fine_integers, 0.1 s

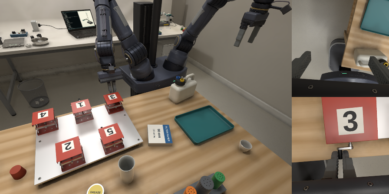R 205 -423 67, 27 -3 -96, -12 -99 0, 8. L 488 117 349, 0 0 -100, 0 -100 0, 110. Base. Camera 811 -661 556, -63 47 -62, 56 83 6
20534,-42326,6671,30915,-1798,4334,772,48796,11673,34863,-31406,-5,23,11000,0,0,0

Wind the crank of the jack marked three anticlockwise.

20480,-42300,6110,30917,-1793,4341,755,48786,11692,34868,-31413,-4,7,11000,5,-4,0
